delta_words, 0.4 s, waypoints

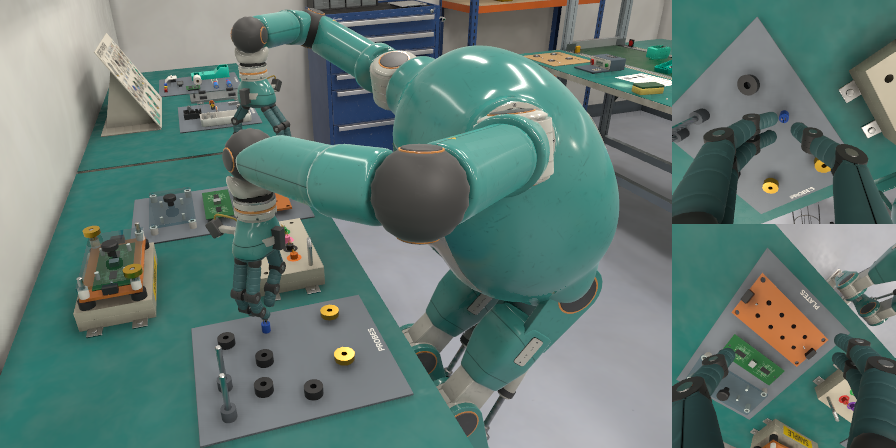R -185 407 1176, 0 100 0, 87 0 -50, 110, tips 0 -64 146, 12 63 147, -12 63 147. L -133 492 687, -3 100 -6, 41 6 91, 14, tips 0 16 145, 12 -15 146, -12 -15 147. Base. Camera 1347, -2 46 89, 100 5 0

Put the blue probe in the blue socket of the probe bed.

R right 0 open 1t500500500i500500500m500500500 L down 24 tipaway 0 open 1t500499500i500500500m500500500
